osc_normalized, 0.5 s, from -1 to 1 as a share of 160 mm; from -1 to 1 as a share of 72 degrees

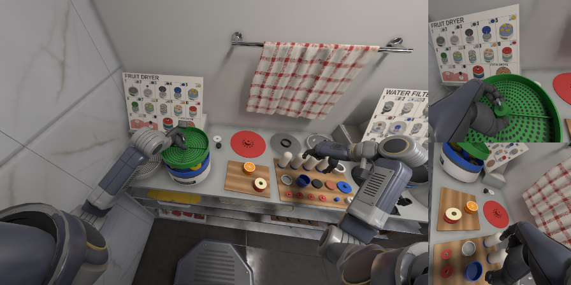R 456 -367 994, 6 -4 -100, 72 70 2, 46, tips 15 5 125, 15 89 125, 6 43 74, -10 40 66, -22 39 60. L 504 173 1000, 17 -39 -91, -90 -43 1, 23, tips 15 -28 124, 24 -65 125, 6 -66 125, -10 -43 56, -22 -42 51. Base. Head 5 50. Camera 110 7 1500, 64 6 -77, 9 -100 0

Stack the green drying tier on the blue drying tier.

[0.000, 0.000, 0.000, 0.000, 0.000, 0.000, 0.03, 0.000, 0.000, 0.000, 0.000, 0.000, 0.000, 0.000, 0.000, 0.000, 0.000, 0.000, 0.000, 0.000, 0.000, 0.000, -0.004, -0.001, -0.217, 0.000, 0.000, 0.000, 0.83, 0.000, 0.000, 0.000, 0.000, 0.000, 0.000, 0.000, 0.000, 0.000, 0.000, 0.000, 0.000, 0.000, 0.000, 0.000, 0.000, 0.000, 0.000, 0.000, 0.000]
